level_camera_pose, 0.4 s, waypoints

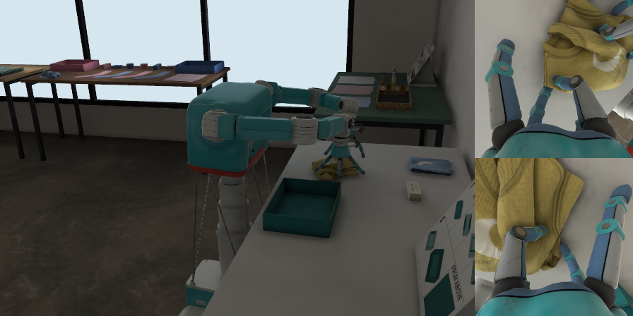R 385 763 1792, 0 100 -1, -27 0 -96, 33, tips 0 -24 123, 92 0 112, 0 23 123, -93 0 111. L 437 740 1940, -11 91 -41, -21 -42 -88, 0, tips 0 6 122, 75 0 122, 0 -7 125, -83 0 119. Base. Camera 781, -1 35 94, 100 4 0
R596691698500600499473500404033t500500500i500500500m500500500r500500500 L609685735489591459479458412000t500500500i500500500m500500500r500500500 B500500500

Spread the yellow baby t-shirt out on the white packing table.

R594691692500600499473499404033i504500496m500500501r497500497 Lt500479485m500535470r498500498
